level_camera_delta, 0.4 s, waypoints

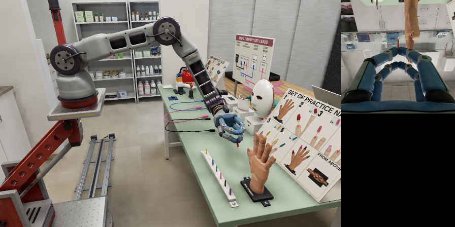R 232 402 699, 17 15 -97, 98 0 17, 0, tips 18 -6 145, 18 6 146, -18 4 145, -18 -4 145. Base. Camera 577, -1 40 92, 100 3 0

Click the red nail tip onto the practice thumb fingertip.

R522500497492500499500t500530478i500457464m500459465r500541465
